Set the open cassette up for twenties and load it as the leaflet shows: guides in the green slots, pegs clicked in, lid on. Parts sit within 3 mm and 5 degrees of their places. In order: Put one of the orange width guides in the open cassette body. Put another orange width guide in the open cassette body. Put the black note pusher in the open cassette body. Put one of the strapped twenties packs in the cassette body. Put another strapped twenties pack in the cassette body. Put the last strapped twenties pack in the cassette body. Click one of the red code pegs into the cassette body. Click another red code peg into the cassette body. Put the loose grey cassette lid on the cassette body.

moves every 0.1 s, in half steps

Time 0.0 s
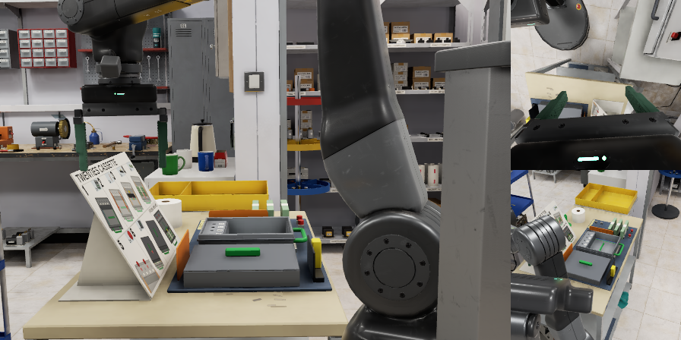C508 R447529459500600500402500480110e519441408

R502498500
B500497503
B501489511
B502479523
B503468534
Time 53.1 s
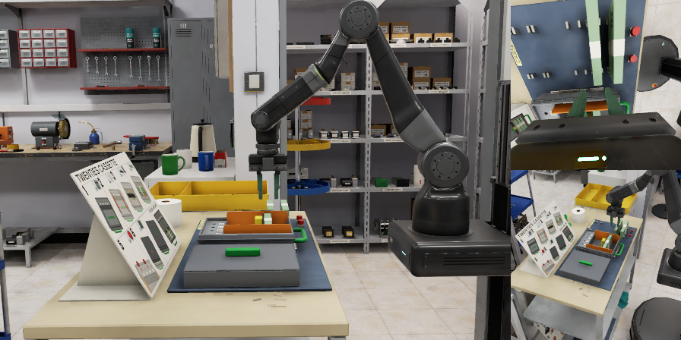C508 R509576636500600498600500499034e569453607

R510502594
R508502574502500500500
R506502554
R504500530
R502498514502500500500
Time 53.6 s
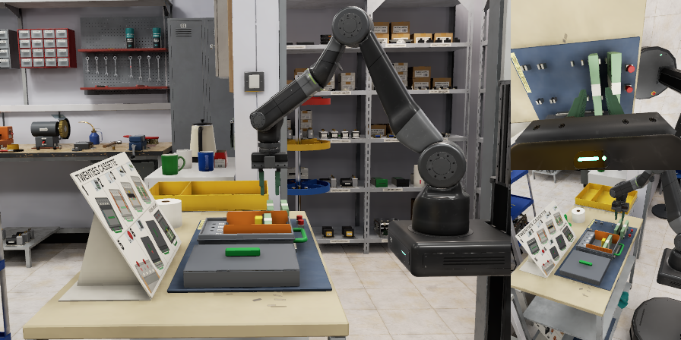C508 R510577655500600499600500499034e567456616

hold
hold
R502498498
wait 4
R502498496
hold
hold
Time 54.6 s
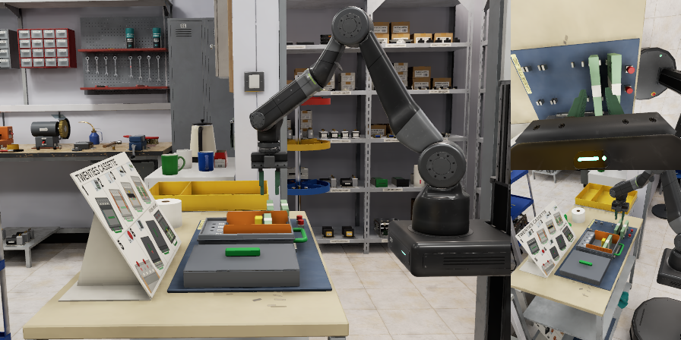C508 R510577655500600499600500499034e567456616

hold
R502500498
R504506498
R504514498
R502522498
R502526498
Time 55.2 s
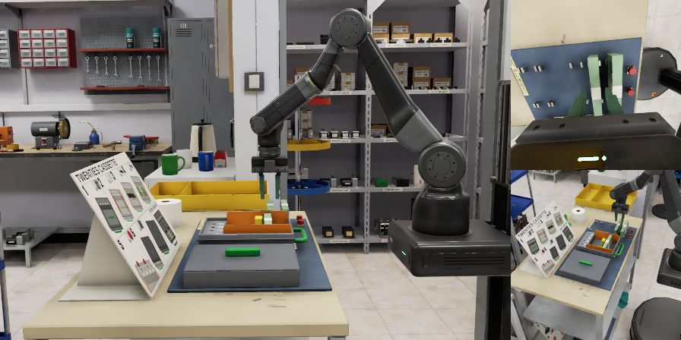C508 R511581655500600499600500499034e565457617

R502526498
R502520498
R502514498
R502508498
hold
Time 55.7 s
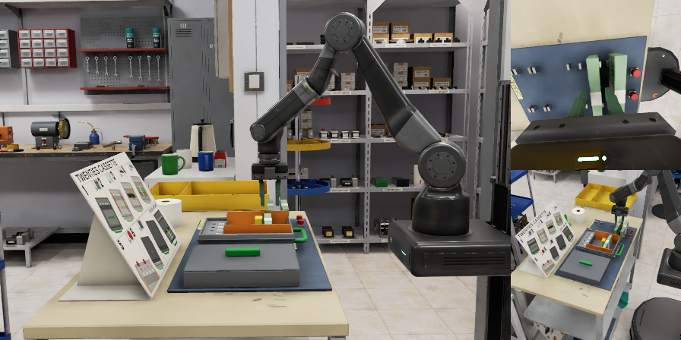C508 R511586654500600499600500499034e562460618

R502500500
hold
hold
R502498498
R502498498502500500466
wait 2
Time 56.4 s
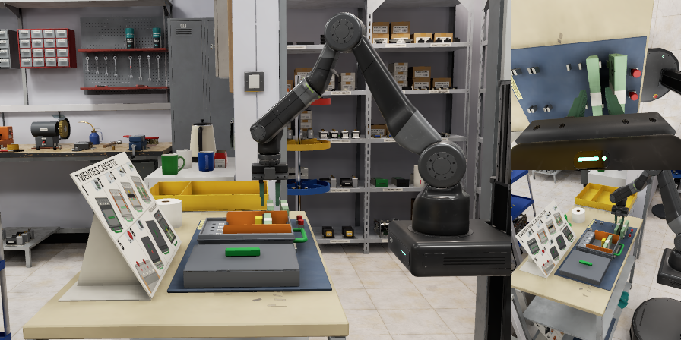C508 R511586655500600500600500499026e562460618

hold
hold
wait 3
R502492498
R502480498
R502456498
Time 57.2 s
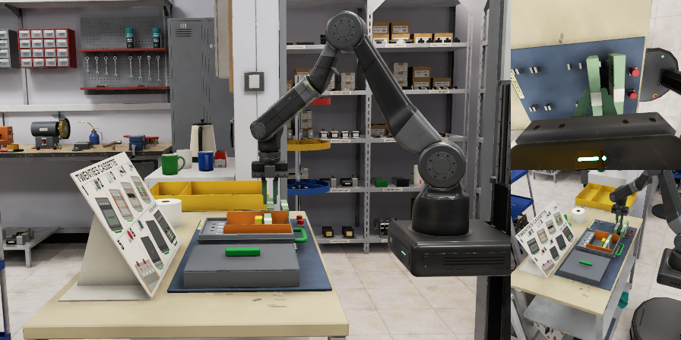C508 R511583654500600500600500499019e563459617

R502434500
R502420498
R502418496
R502430484
R502448466
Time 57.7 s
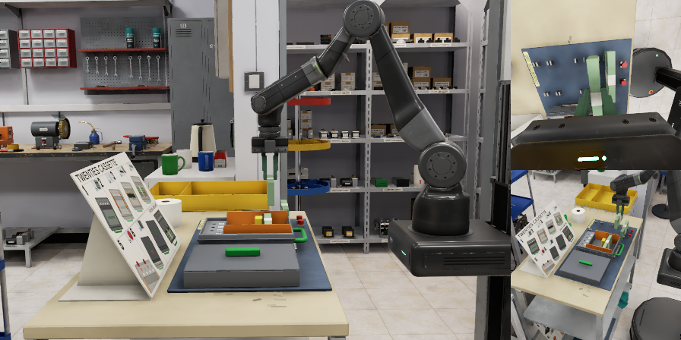C508 R511564652500600500600500499019e574452613

R504470440504500500500
R506486416
R506496400506500500500
R506498394506500500500
R508498392506500500500
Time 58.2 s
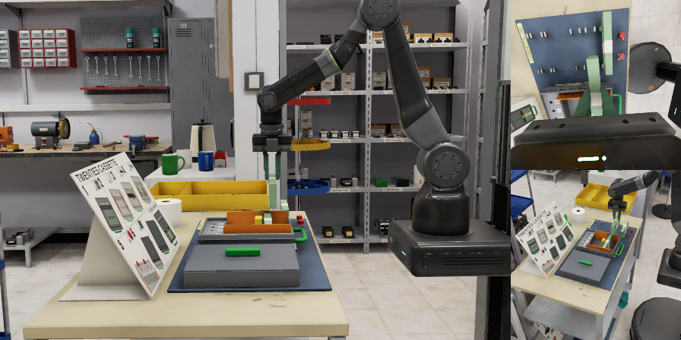C508 R512561628500600506600500499019e581447601

R508500392506500500500
R508502398506500500500
R506504406
R506504426502500500500
R504502448
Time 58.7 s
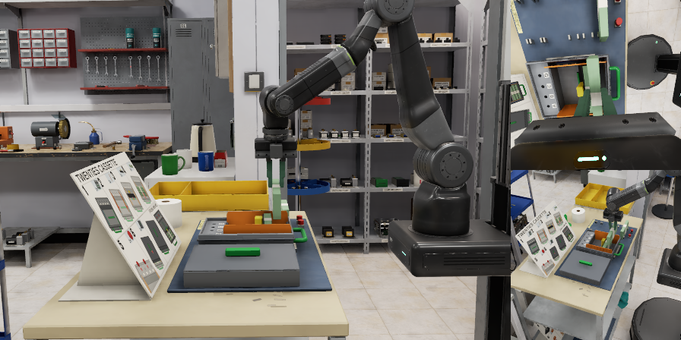C508 R513562603500599511600500499019e584446590

R504500470
R502498486
hold
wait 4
R502498502
hold
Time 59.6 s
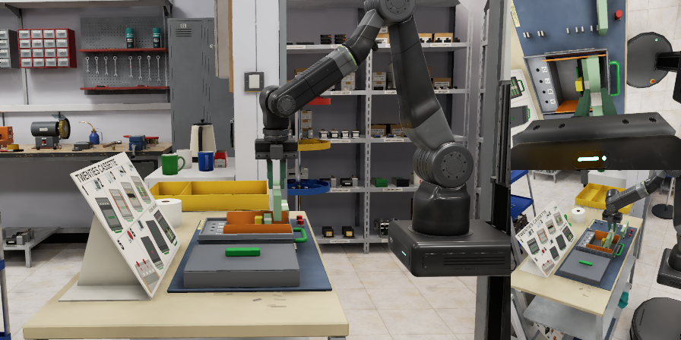C508 R513563600500599510600500499019e584446589

hold
hold
R502504500
R502510498500500502500
R502512496
R502512496
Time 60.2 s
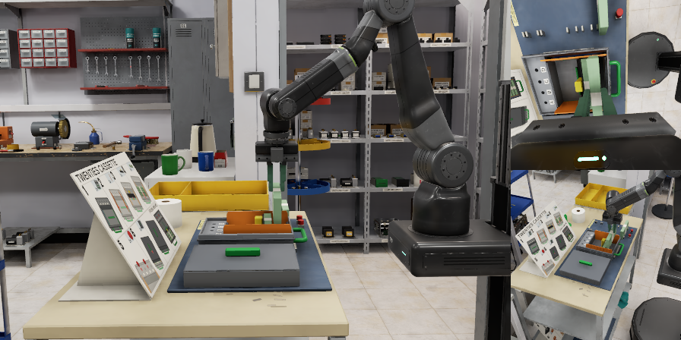C508 R513564600500599511600500499019e583446589

R502512496496500500500
R502512496494500500500
R502512502492500500500
R502516506492500500500
R502524508492500500500
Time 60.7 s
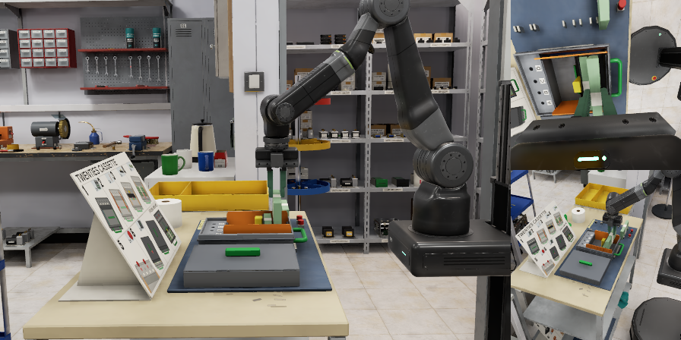C508 R513569600500600505600500498019e581447589

R502530506492500500500
R502534504494500502500
R502536502
R502534502
R500528500
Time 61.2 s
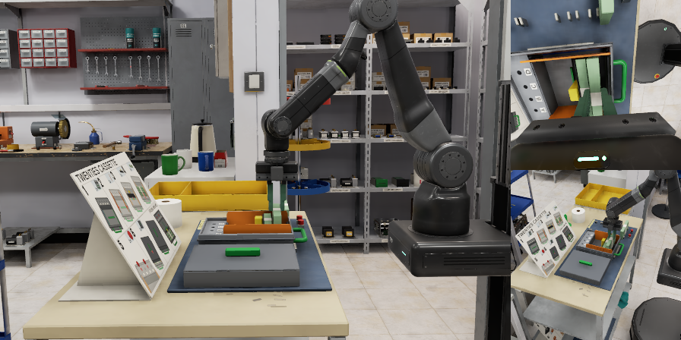C508 R513579601499600501600501498019e574450590

R500522500
R498514500
R498508500
R498502500
hold
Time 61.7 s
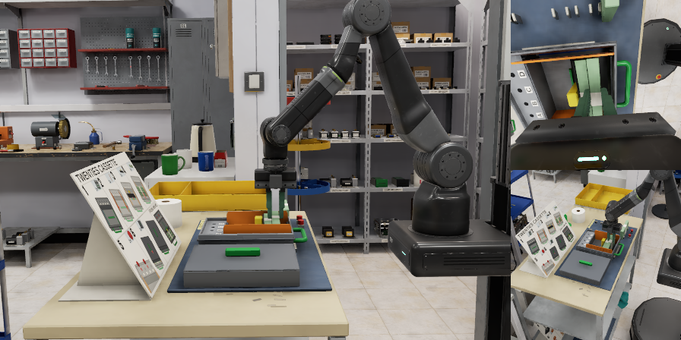C508 R512583601499600501600501498019e570452590

R502498500498500500500
hold
R502498502500500500500
hold
R502498500500500500515
hold
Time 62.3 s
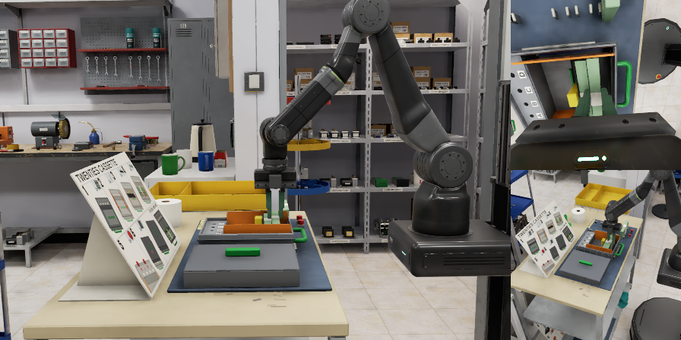C508 R512583601500600500600500499019e570452590

hold
hold
hold
hold
R502496500
R502492500
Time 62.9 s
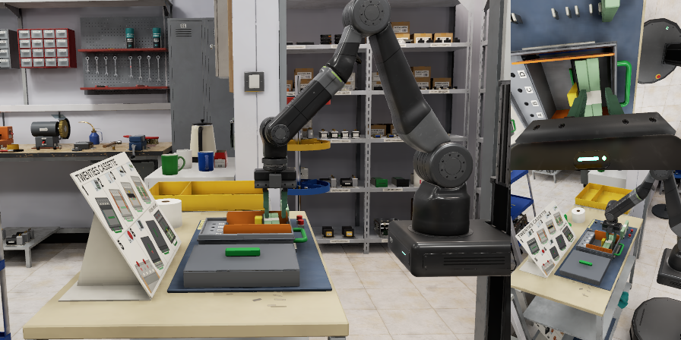C508 R512583601500600500600500499034e570452590

R502484504
R504478512
R508474532
R512476552
R514482574
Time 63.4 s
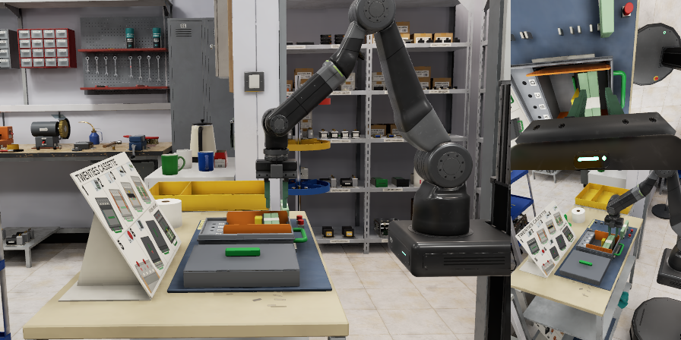C508 R514577610500600500600500499034e574450593

R518490590
R520494598
R520498600
R520500600
R520500598
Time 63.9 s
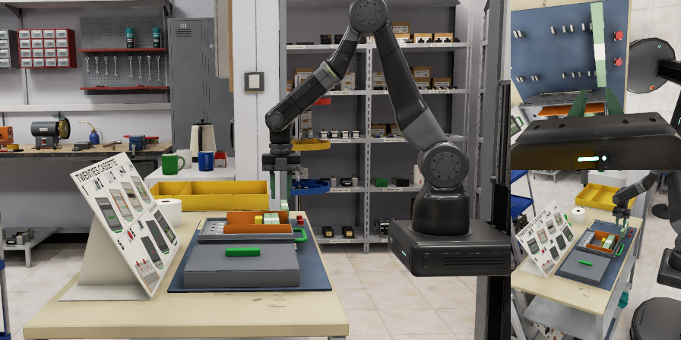C508 R519576637500600500600500499034e575450605

R518502590
R516504580
R512502560
R508500542
R506498522
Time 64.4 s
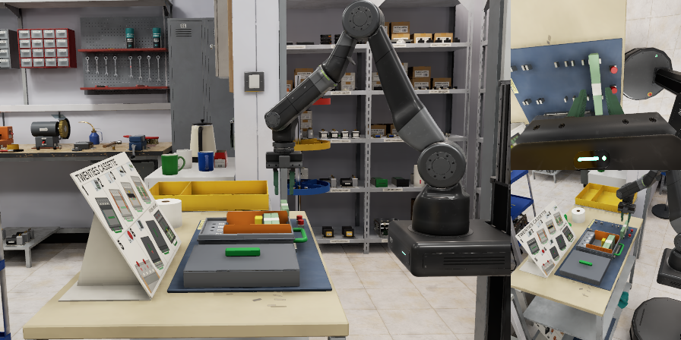C508 R522577654500600500600500499034e574452615

R504498508
R502498502
hold
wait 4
R502498496
hold
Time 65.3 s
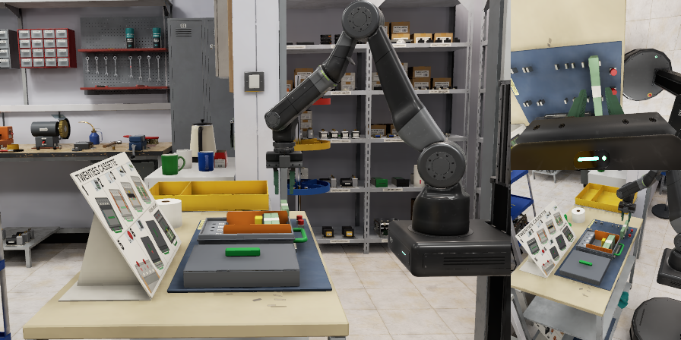C508 R522577655500600500600500499034e574452615

hold
hold
R500502498
R502506498
R502514496
R502522496
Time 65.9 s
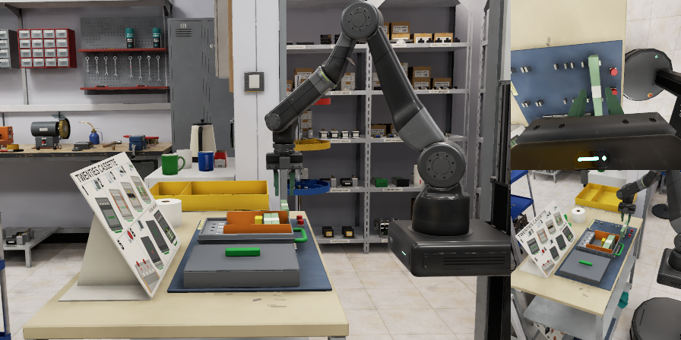C508 R522578655500600500600500499034e573453616

R502528498
R502528498
R502520498
R502514498
R502508500
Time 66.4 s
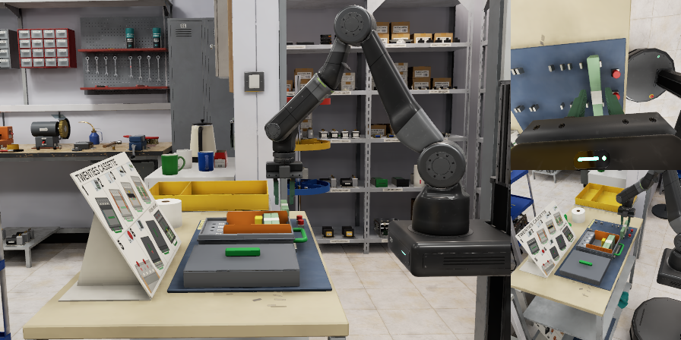C508 R522585654500600500600500499034e569455617

R502504500
hold
hold
hold
R502498498500500500466
hold
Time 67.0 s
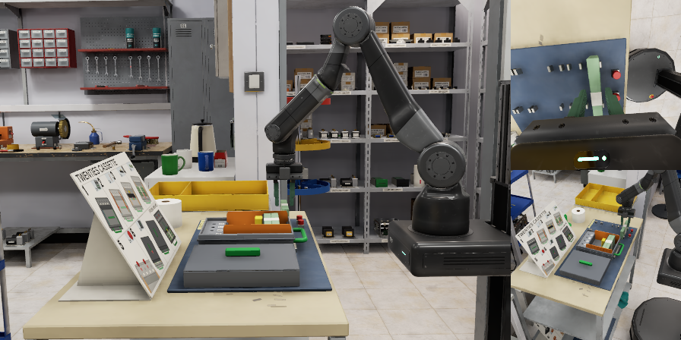C508 R522586654500600500600500499031e568456617

hold
hold
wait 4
R502490498
R502480498
R502456498
